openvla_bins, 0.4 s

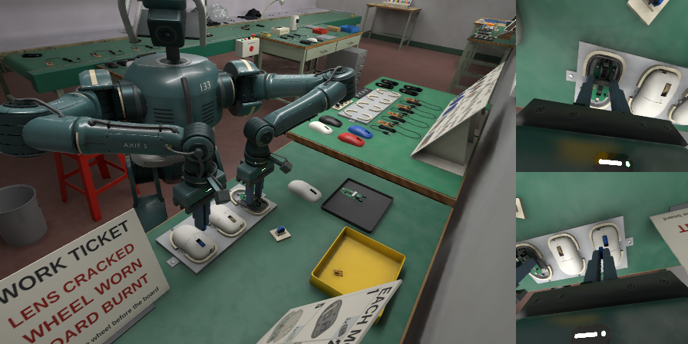R -129 114 690, -8 82 57, -62 41 -67, 6. L -12 70 871, -7 82 57, -62 41 -67, 29. Base. Camera 601, 7 -82 -57

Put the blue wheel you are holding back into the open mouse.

128 128 128 128 128 128 14 128 134 132 128 128 128 42 128 128 128
